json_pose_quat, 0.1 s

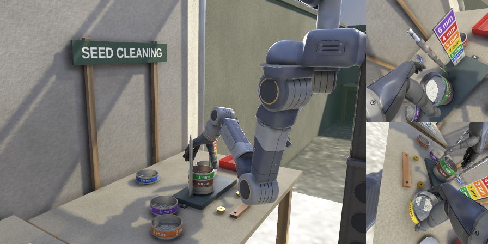R 296 -185 49, 0 0 -100, 58 81 0, 95, tips 15 -6 125, 21 105 124, 4 103 125, -13 100 122, -27 95 107. L 451 -19 137, 0 0 -100, -96 27 0, 96, tips 15 19 119, 21 -112 121, 4 -112 121, -13 -113 118, -28 -108 99. Base. Camera -150 999 561, 55 -81 -21, -83 -56 0
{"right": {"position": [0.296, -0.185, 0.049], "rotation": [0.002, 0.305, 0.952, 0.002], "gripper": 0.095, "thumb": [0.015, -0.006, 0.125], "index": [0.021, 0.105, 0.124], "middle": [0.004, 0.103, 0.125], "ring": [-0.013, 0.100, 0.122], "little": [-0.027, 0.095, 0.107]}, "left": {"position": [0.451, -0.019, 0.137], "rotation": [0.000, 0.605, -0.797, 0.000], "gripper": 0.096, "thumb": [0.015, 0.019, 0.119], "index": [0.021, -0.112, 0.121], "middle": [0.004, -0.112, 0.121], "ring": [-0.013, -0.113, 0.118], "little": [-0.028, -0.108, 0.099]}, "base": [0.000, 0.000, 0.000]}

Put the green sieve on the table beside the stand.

{"right": {"gripper": 0.081, "thumb": [0.014, 0.036, 0.126], "index": [0.019, 0.082, 0.129], "middle": [0.005, 0.084, 0.125], "ring": [-0.012, 0.093, 0.123], "little": [-0.028, 0.097, 0.106]}, "left": {"position": [0.451, -0.019, 0.136], "thumb": [0.015, 0.020, 0.119], "little": [-0.028, -0.111, 0.098]}}
